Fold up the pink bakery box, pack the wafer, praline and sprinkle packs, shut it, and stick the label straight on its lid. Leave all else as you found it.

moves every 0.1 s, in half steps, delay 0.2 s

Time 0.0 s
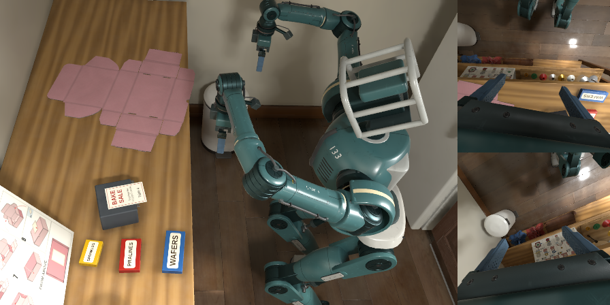C550 R559764590500600500487500401110e632724598 L522756483500600500487500401110e542712412

hold
R500496500 L500496500
R500486500e500486500 L500486500e500486500
R500470500e500470500 L500470500e500470500
R500458500e500460500 L500458500e500460500
R500450500e500452497 L500450500e502456501
R500454500e501456498 L500454500e502458501
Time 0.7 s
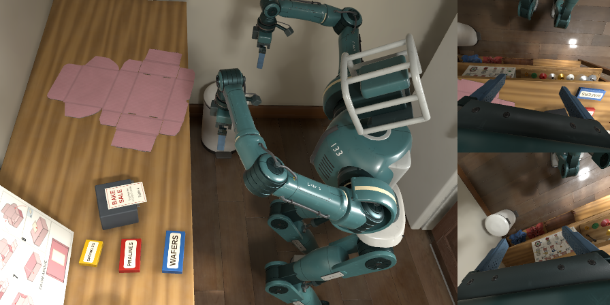C550 R559759590499600500487500401110e632721598 L522751483500600500487500401110e542709412

R500460500e500462500 L500462500e500460500
R500460500e500460500 L500460500e500460500
R500460500e500458500 L500460500e500460500
R500462500e500462500 L500462500e500460500
R500462500e500462500 L500462500e500460500
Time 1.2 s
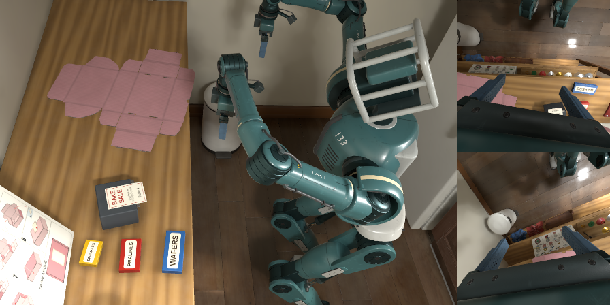C550 R559748590500600500487500401110e632708598 L522740483500600500487500401110e543697412

R500462500e500460500 L500460500e500462500
R500462500e500462500 L500462500e500462500
R500462500e500462500 L500464500e500462500
R500470500e500468503 L500468500e498464499
R500482500e500478503 L500480500e497474498
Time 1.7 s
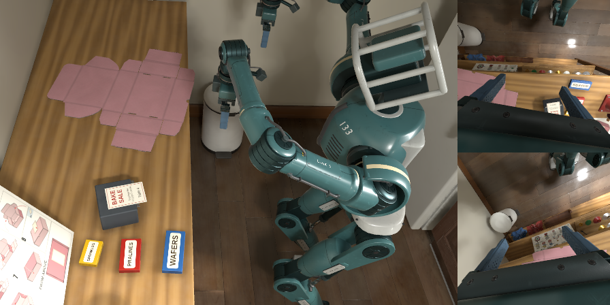C550 R559736590500600500487500401110e632697598 L522728483500600500487500401110e543686412

hold
hold
L500500500
hold
hold
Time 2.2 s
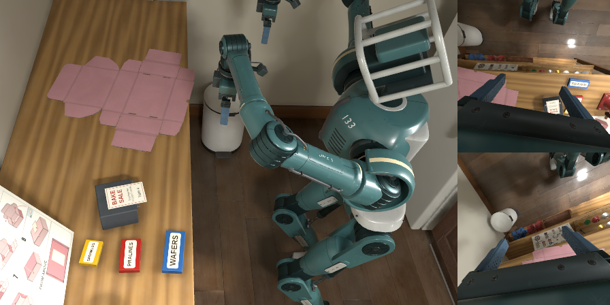C550 R558733590500600500487500401110e632693598 L522725483500600500487500401110e542681412

hold
L502500504503498500500
L507500510506494495500
L513500515512490491500e500498493
L517500523517484488500e501496488
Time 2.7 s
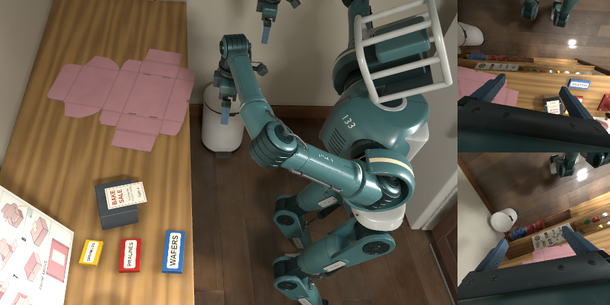C550 R559733590500600500487500401110e632693598 L522724483501600502489502401110e542681412

L523496530522478484500e500500487
L528492536526474479500e499502484
L534486541529468475500e500502477
L538480546532462469500e500502477
L537470551533456460500e500502477
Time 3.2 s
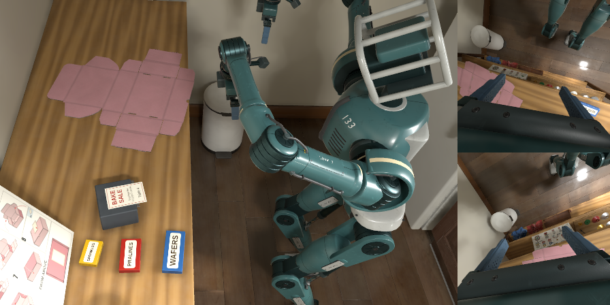C550 R559733590500600500487500401110e632693598 L528723492513596523510522403110e542681409

L535458552534452453500e499504474
L531444552535448444500e500504470
L524434551534442436500e502504468
L512422547533438427500e503504467
L497412540532438419500e504506465
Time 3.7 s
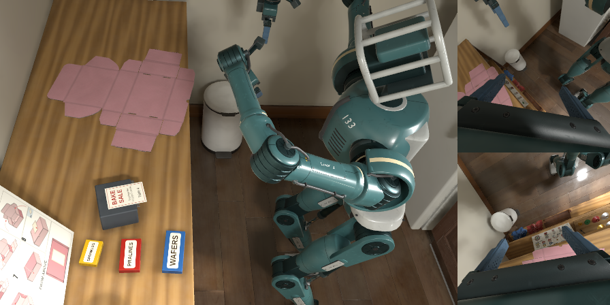C550 R559733590500600500487500401110e632693598 L538712506532572562564532430110e543681402

L480408530531436410500e502508464
L460408520530436402500e504508462
L441414505530438395500e506508462
R500500500 L422424490528438388500
L405440475529438383500
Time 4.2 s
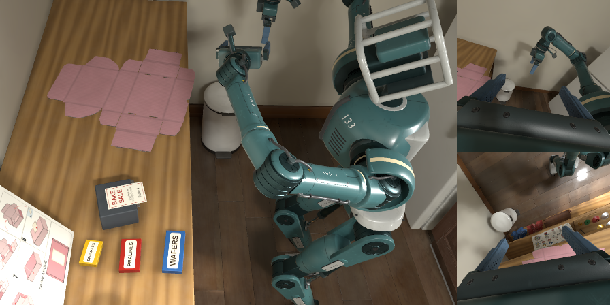C550 R559732590500600500487500401110e632693598 L533687514522522595594471485110e544682393

L395462460530440382500
L389490445531440380500
L390516433531440380500
L401540422533442384500
L413562413532440389500e511512466
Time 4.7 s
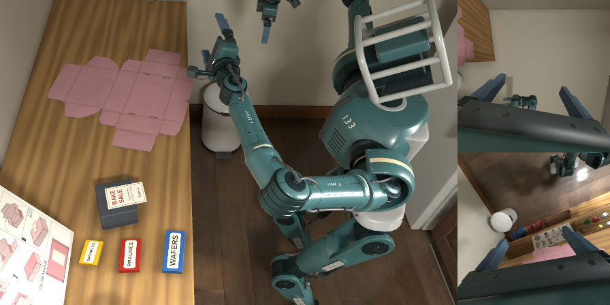C550 R559732590500600500487500401110e632693598 L505677504470496595514401500110e546684382

L429584405530440392500e514506468
L451594402528440398500e514506468
L474606402524438403500e515506471
L495610405521438410500e514504475
L512612406515440418500e513508477
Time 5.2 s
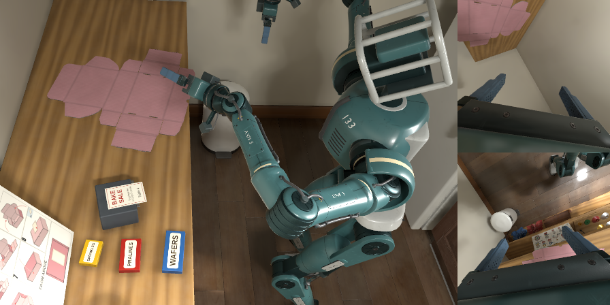C550 R559732590500600500487500401110e632693598 L486698478431526567434441454110e550687372

L527616405508442423500e513508477
L540620405501444430500e510508480
L551614408493448437500e508510483
L557602415488454443500e508506486
L558586424488458450500
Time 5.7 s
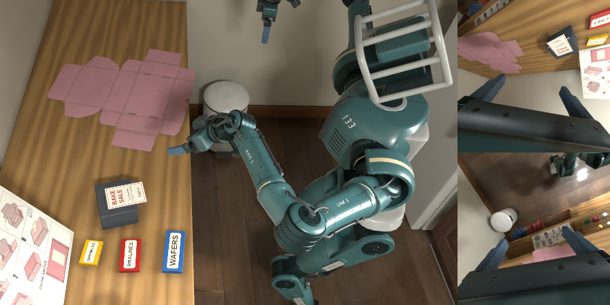C550 R559732590500600500487500401110e632693598 L493730452439572533449496414110e554690365

L557566435489466459500
L551552446488472466500
L542538459489478474500
L533526470492484481500
L520514480494490488500
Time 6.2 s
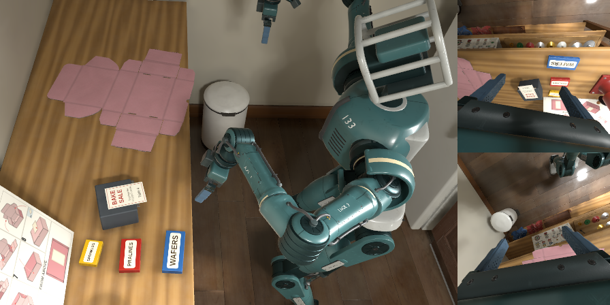C550 R559732590500600500487500401110e632693598 L508751434467594508481502402110e556693361

L509506492
hold
hold
hold
hold
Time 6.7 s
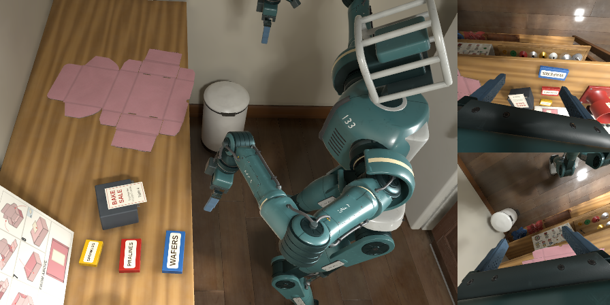C550 R559732590500600500487500401110e632693598 L512753430474596503487500401110e556694360

hold
hold
R502504501499502502500
R502508501497504500500
R502514501496506502500e506510502
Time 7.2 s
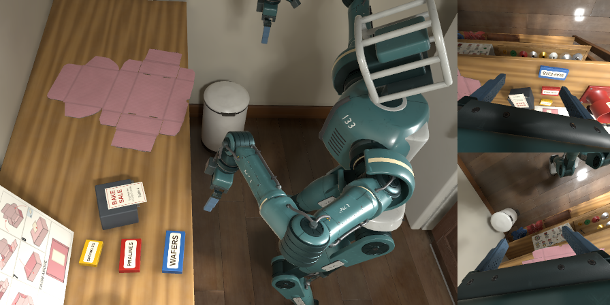C550 R559732590499600500487500401110e632693598 L512753430474596503487500401110e556693361

R500516503495508504500e509510502
R502520501495508504500e508518503
R498524499493510502500e508530506
R496528495492510504500e505534506
R494532491491510506500e506532505
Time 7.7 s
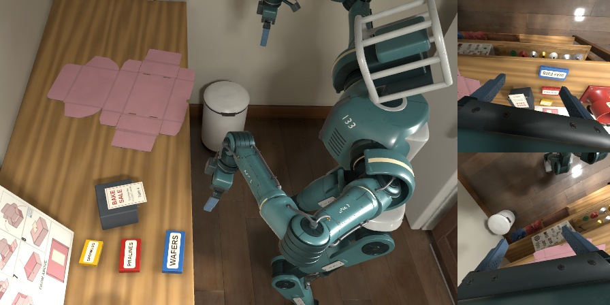C550 R559737591497600495480495402110e634696599 L512753430474596503487500401110e556693361

R491534486489510504500e499532504
R486536482489510504500e491540506
R479538474489508504500e491544506
R474536465488506506500e484540505
R472536458488506503500e479542504
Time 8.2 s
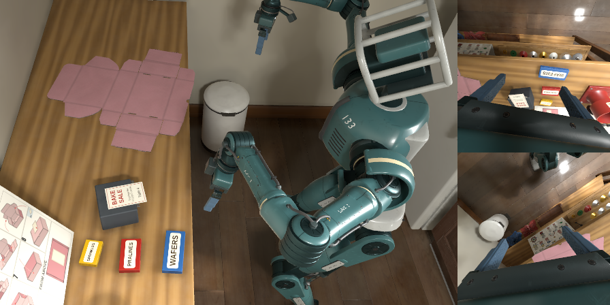C550 R556746587492599486471484406110e634707601 L512753430474596503487500401110e556694361

R466534449489504504500e470540503 Le502494501
R461530442489500504500e466534502
R454524432491498506500e457532500
R455520428494496505500e450524497
R459514426495496504500e448516495
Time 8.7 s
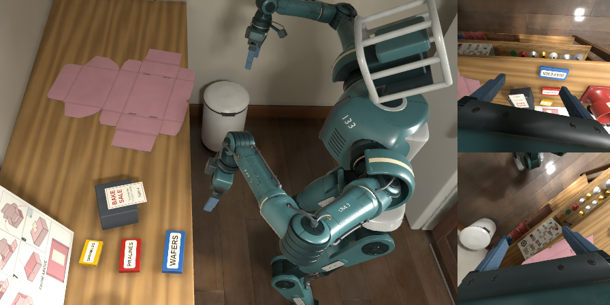C550 R547755573488596475469473409110e627718601 L512753431474596503487500401110e557693361

R457508424496494505500e446508494
R460504424499492504500e443502492
R464500425502492504500e439494488
R468498430506492505500e441480488
R471496435508492506500e447476487
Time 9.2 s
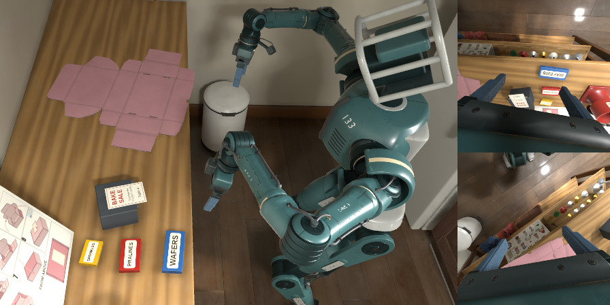C550 R536758553486595472476469408110e612722600 L512753431474596503487500401110e556693361

R477492442509492504500e447472484
R482492448512492504500e452464484 Le500502500
R483492457514494505500e458460483 Le499500502
R487492465514496505500e465458483
R489494471515496507500e469454481
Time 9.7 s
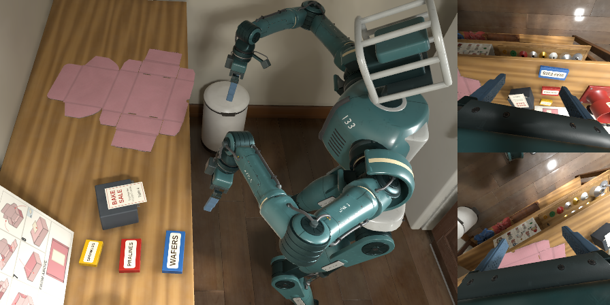C550 R529757536483597480484478404110e596715595 L512753430474596503487500401110e557693361

R489492479515496507500e475456483
R491492486514498505500e479460484
R493492492514498505500e485462486
R494494495514500505500e488464486
R494494498511500506500e491466486
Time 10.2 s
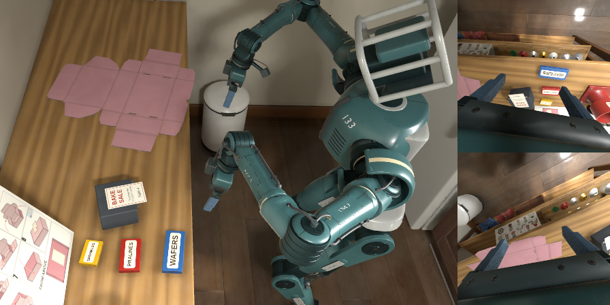C550 R526755530479597492487489401110e588703590 L512753430474596503487500401110e556693361

R496494499509500504500
R497496500506500502500e494480491
R499498502504500501500e498482493
R499496502
R500498500502500501500
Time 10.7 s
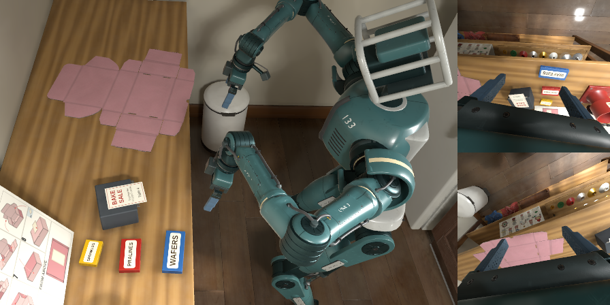C550 R525754529475597502488499401110e586695587 L512753431474596503487500401110e557693361

hold
R500500500
hold
hold
B501498501
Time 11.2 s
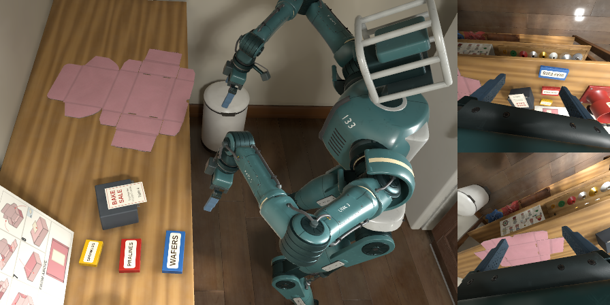C550 R525753530474597503488500401110e586693586 L512753430474596503487500401110e556693361

B504495502
B507491503
R499502502 B510487504
B512483505
B515480507
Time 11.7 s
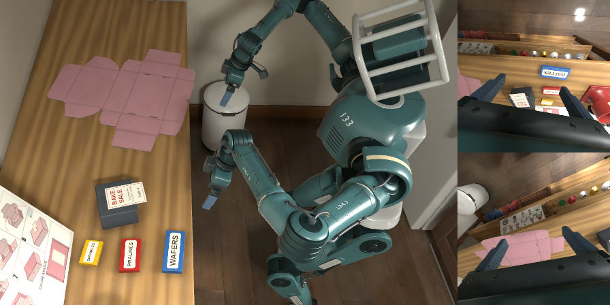C550 R523753532474597503488500401110e584693588 L511753433474596503488500401110e556693362

B517477508
B520473509
B522470510
B524468511
B525467512
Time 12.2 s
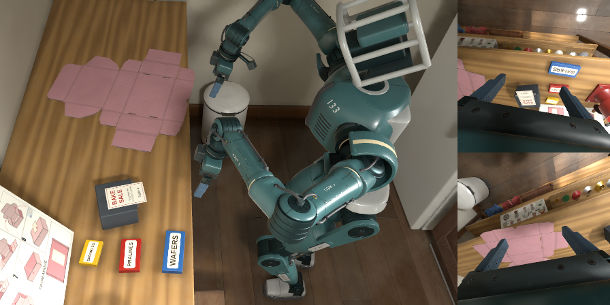C550 R514753541474597502491500400110e573693600 L505753441474596503490500400110e551693373

B526466512
B527464512
B527463512
B528463513
B528464513
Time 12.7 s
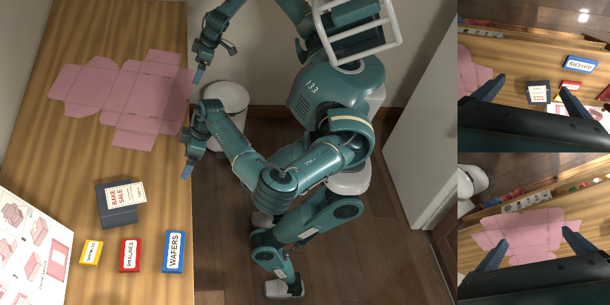C550 R497753558474597501496500400110e555693617 L493753458474596501495500400110e544693390

B527464513
B526464512
B525466511
B523469511
B522471510
